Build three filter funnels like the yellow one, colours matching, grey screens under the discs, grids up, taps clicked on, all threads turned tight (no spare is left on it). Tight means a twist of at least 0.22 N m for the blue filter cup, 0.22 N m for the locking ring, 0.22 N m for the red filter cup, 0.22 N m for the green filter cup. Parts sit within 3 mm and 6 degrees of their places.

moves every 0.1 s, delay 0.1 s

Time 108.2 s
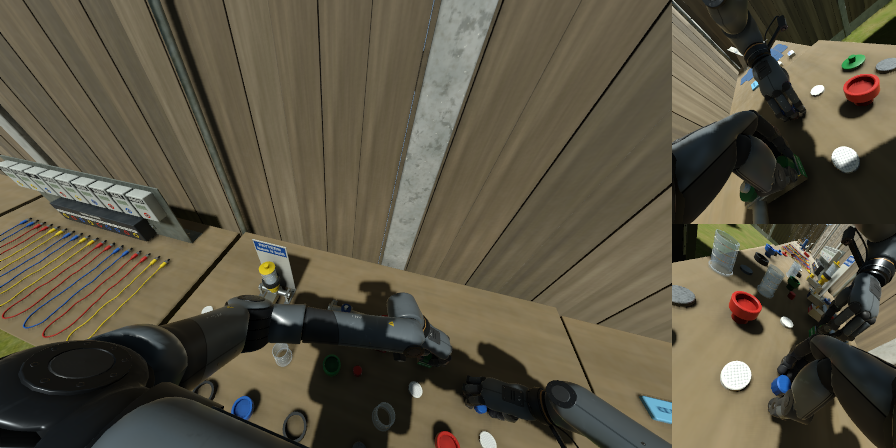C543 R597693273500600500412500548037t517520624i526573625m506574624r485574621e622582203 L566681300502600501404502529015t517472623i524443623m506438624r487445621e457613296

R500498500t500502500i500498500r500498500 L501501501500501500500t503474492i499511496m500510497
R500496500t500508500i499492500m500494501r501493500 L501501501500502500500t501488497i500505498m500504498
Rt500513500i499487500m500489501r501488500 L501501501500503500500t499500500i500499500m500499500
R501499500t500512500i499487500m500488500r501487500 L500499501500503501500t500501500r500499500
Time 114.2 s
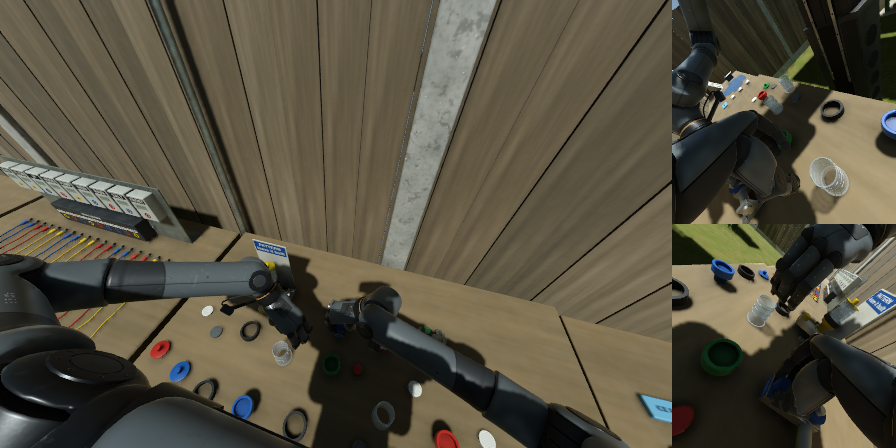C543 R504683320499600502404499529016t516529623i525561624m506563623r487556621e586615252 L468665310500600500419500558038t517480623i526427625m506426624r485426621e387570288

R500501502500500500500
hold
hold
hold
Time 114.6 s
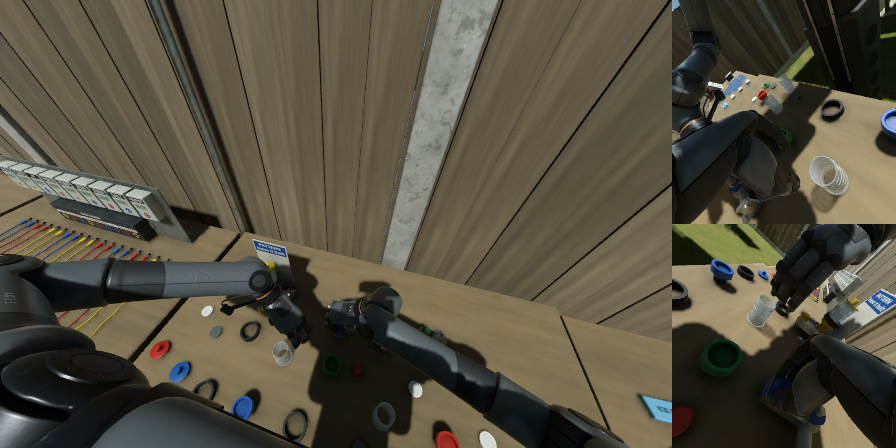C543 R504682319499600502404498529016t516529624i525560624m506562623r487556621e586615250 L468665309500600500419500558038t517480623i526427625m506426624r485426621e387570286

hold
hold
R500500501
hold
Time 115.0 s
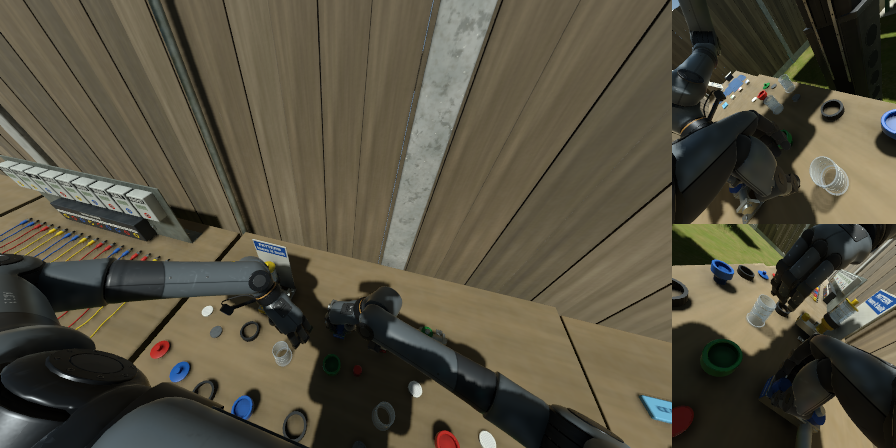C543 R504682320499600502404498529016t516529624i525561624m506563624r487556621e586615251 L468665309500600500419500558038t517480623i526427625m506426624r485426621e387570287

hold
hold
R500500500
hold
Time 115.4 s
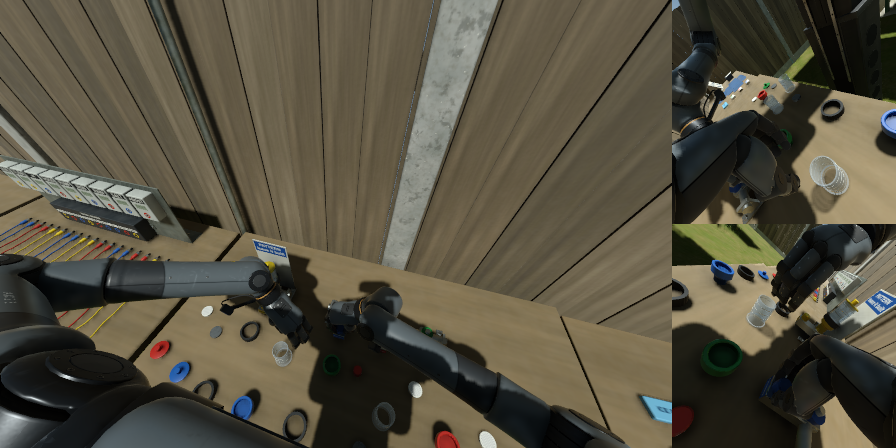C543 R504682319499600502404498529016t516529624i525561624m506563624r487556621e586615251 L468665309500600500419500558038t517480623i526427625m506426624r485426621e387570287

hold
hold
R500501501500501500500t504529489i499484494m500491497
R500502502500502500500t502513497i499493498m500496499
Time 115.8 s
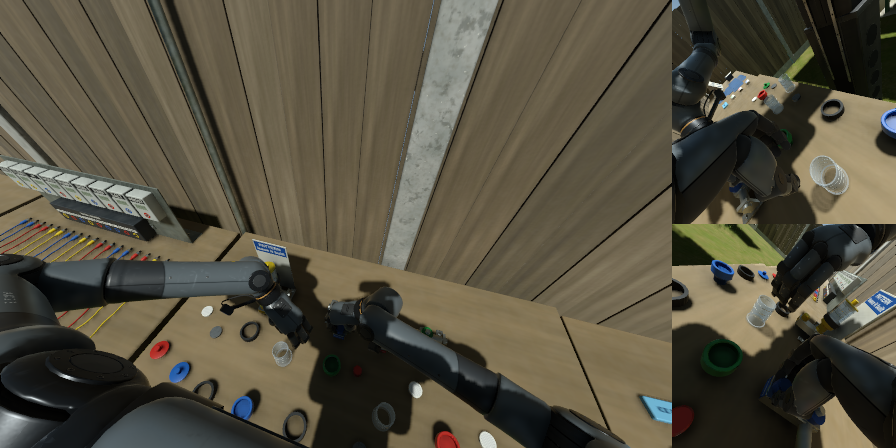C543 R504682319499600502404498529016t516529624i525561624m506563624r487556621e586615250 L468665309500600500419500558038t517480623i526427625m506426624r485426621e387570286

R500502503500503500500t500499500i500501500m500501500
R500501502i500501500r500501500
R501491502t500499500i500502500m500502500r500503500 L500501501
R503480500499501499500t500499500i500502500m500503500r500504500
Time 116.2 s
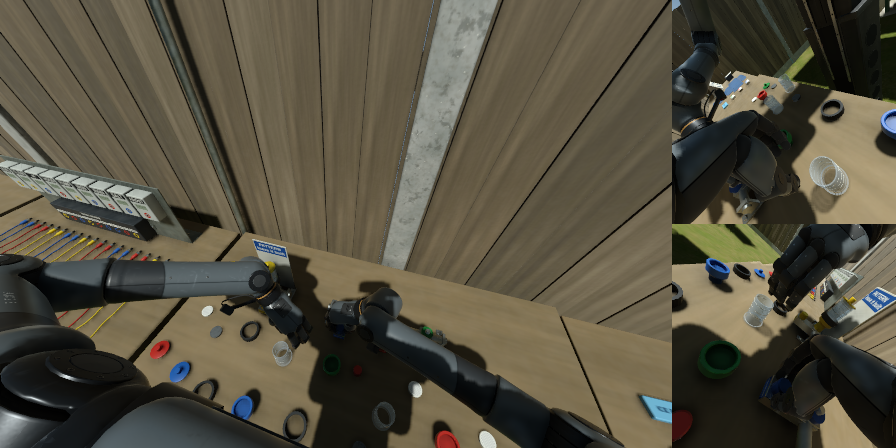C543 R504682320499600502405498532021t516526624i525562624m506564624r487556621e586616250 L469665309500600500419500558038t517480623i526427625m506426624r485426621e387570287

R514475490t500497499i500504500m500504500r499506500
R527480478t501492499i501510500m500510500r499511500 L502500499
R536489470500499500500t501488499i501514500m500514500r499515500 L513503495
R540496467t501485500i502517500m500517500r498518500 L526507491500501500500
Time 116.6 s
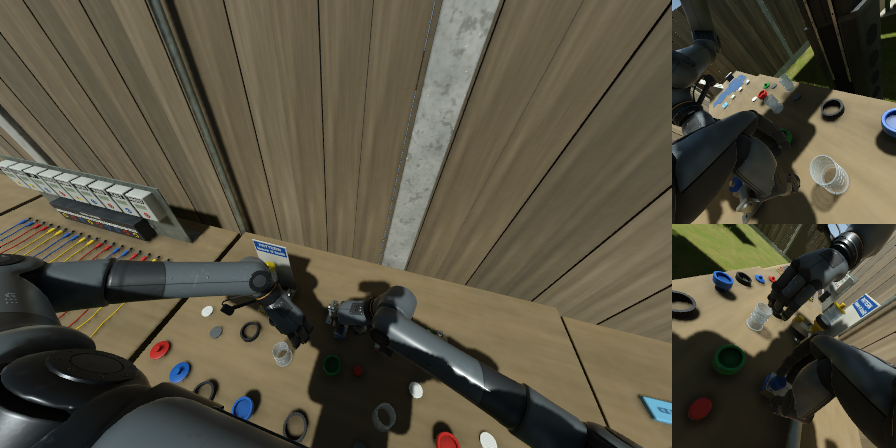C543 R512673314500600502406499533033t516521623i526570625m506572624r486566621e594613245 L469665309500600500419500558038t517480623i526427625m506426624r485426621e387570286

R541501468499499500500t500488500i501513500 L538511488500502500500
R541503469499499500500r499512500 L545513487500502500500
R540504468499499500500 L548514486500502500500
R541504467499499499500 L549514485500502500500
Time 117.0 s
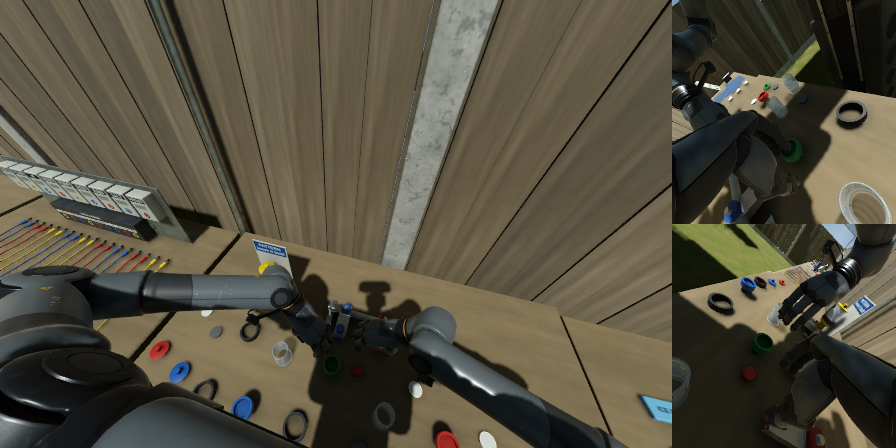C543 R529673300499600501405499532061t516508623i527585625m506586624r484584621e607607230 L486670304500600499420500560038t517480623i526427625m506426624r485426621e393581290

R541503468499499499500 L550514484500502499500
R541503468t501500500 L550514484501502499500
R539504469499499500500 L547514485501502500500
R536506472 L542515487500502500500
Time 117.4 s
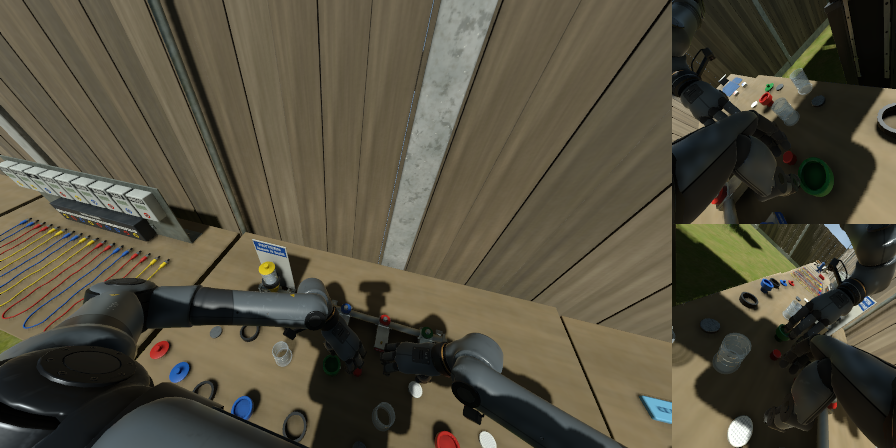C543 R546674286500600501405500531062t517507623i527586625m506586624r484586621e618595217 L507676297500600500422500563038t517480623i526427625m506426624r485426621e407596295

R528508479499499500500 L526520492
R519510486 L508523497
R508507493 L499516500501500499500
hold
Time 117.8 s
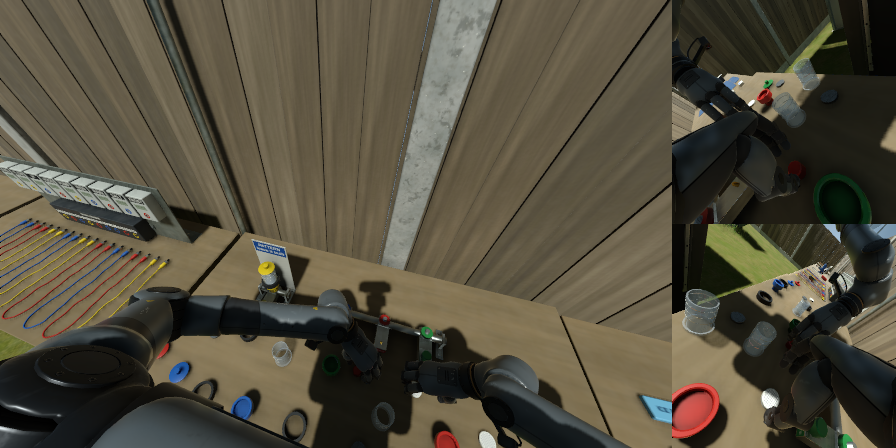C543 R557678278500600500404500529062t517507623i527586625m506586624r484586621e622585210 L516685294499600499423500564038t517480623i526427625m506426624r485426621e417605296

R499500500500500499500
hold
hold
L500507500
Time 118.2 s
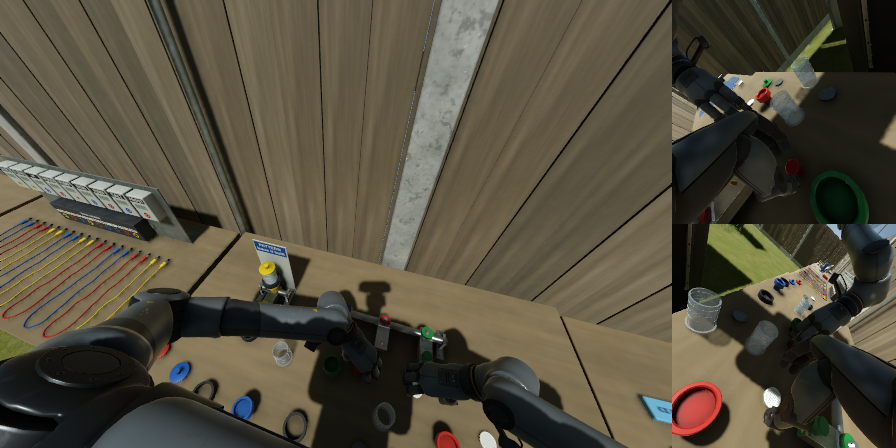C543 R557678277501600500404501529062t517507623i527586625m506586624r484586621e622585210 L516685295500600500423500564038t517480623i526427625m506426624r485426621e418605295

L500513500
L500515500
L501512500
L501507500
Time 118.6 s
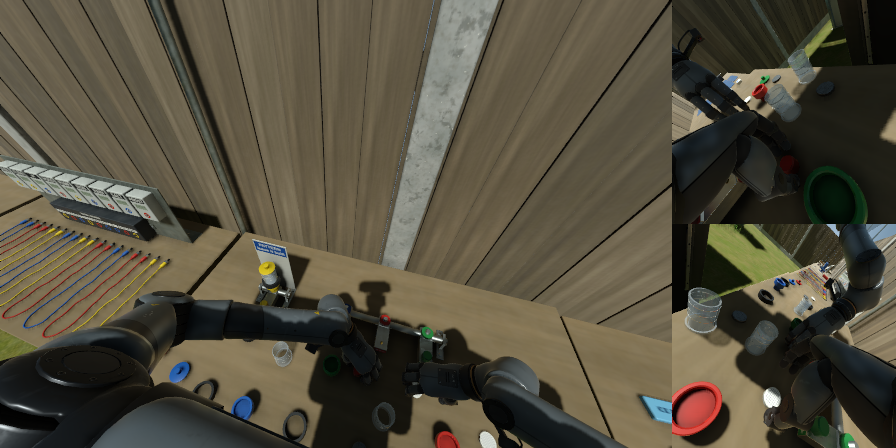C543 R557678277501600500404501529062t517507623i527586625m506586624r484586621e622585210 L516690295500600500423500564038t517480623i526427625m506426624r485426621e419607295

hold
L500500500
hold
Lt500497500i500503500m500502500r500503500
Lt500491500i499508500m500508500r501509500
L500501500t500488500i499512500m500512500r501513500
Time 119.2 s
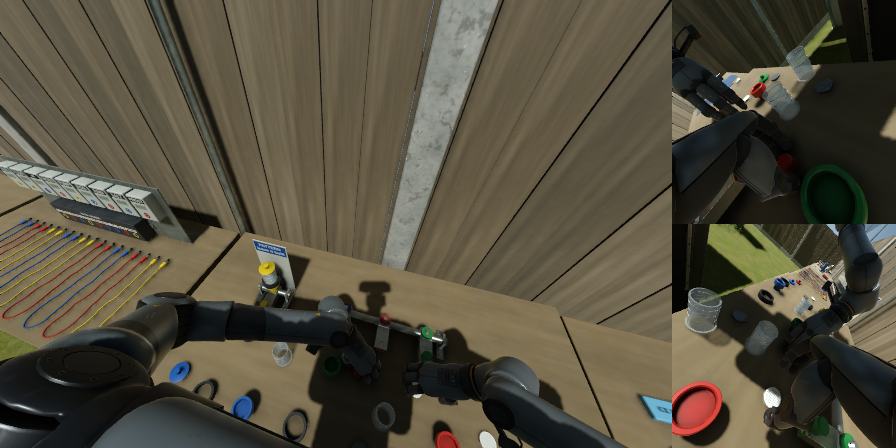C543 R557678277501600500404501529062t517507623i527586625m506586624r484586621e622585210 L516691295500600500423500564037t517480623i526427625m506427624r485426621e420608294

Lt500489500i499512500m500512500r501512500
Lt500491500i499506500m500505500r501506499
Lt500495498i500503498m500500499r500503499
Lt502481493i499509496m500503497
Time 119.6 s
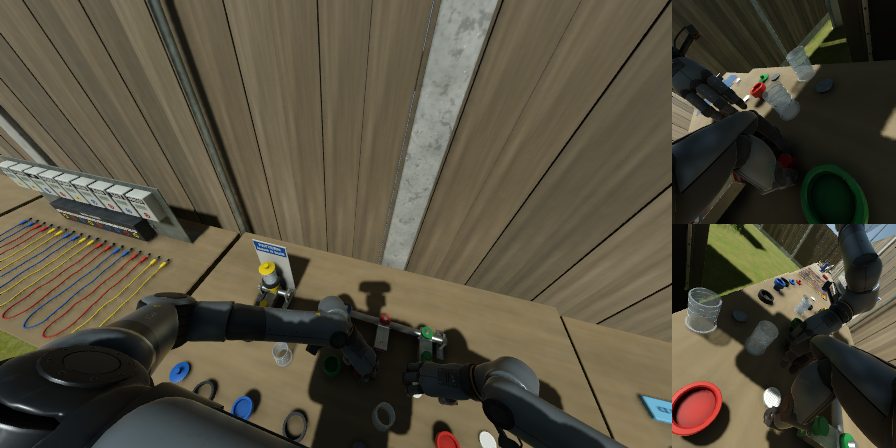C543 R557678277501600500404501529062t517507623i527586625m506586624r484586621e622585210 L516691295500600500423500564019t517473624i525437626m506437625r486440621e420608294

Lt504471488i499516494m500508496
Lt504470487i499518493m500510496
Lt504471488i498520493m500512496r500502500
hold
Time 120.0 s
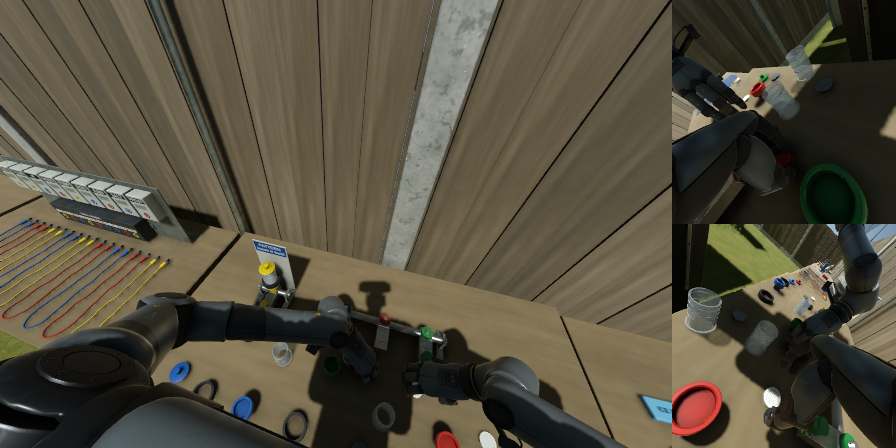C543 R557678277501600500404501529062t517507623i527586625m506586624r484586621e622585209 L516692295500600500423500564017t516468623i525436625m506435625r486441621e420608294

Lm500513495
L500498500
L500491500
L501483501500499500500
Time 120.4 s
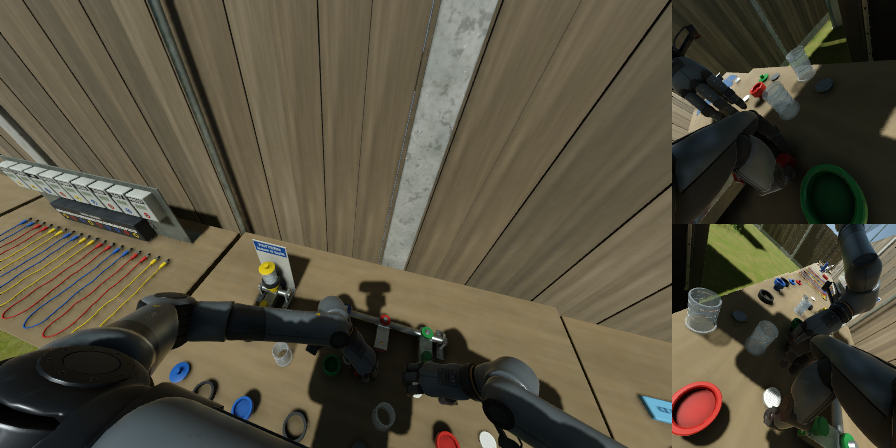C543 R557678277501600500404501529062t517507623i527586625m506586624r484586621e622585210 L516691295500600500423500564016t515469623i525437625m506435625r486443621e420608294

L504474504499495500500
L509468508499489500500
L518470516500485500500t506471488
L526476523500484500500
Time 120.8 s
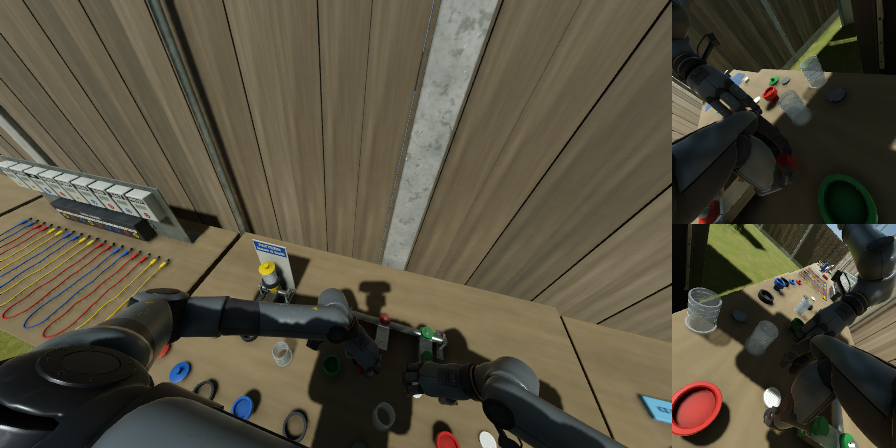C543 R557678277501600500404501529062t517507623i527586625m506586624r484586621e622585210 L518681296500600500418500557016t515469623i525437625m506435625r487443621e417605295

L531482527500484500500
L531488526500485500500
L524496521500488500500
L516503514500492500500
